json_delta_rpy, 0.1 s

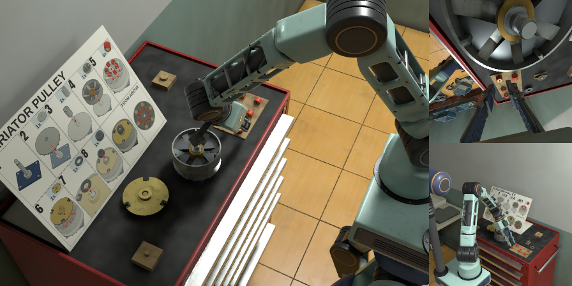R 444 3 57, -1 -57 -82, 100 -3 1, 32. Base. Camera 89 809 1085, 29 -55 -78, -89 -46 0

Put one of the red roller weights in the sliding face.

{"arm": {"position": {"x": -0.4, "y": -0.3, "z": -2.2}}}
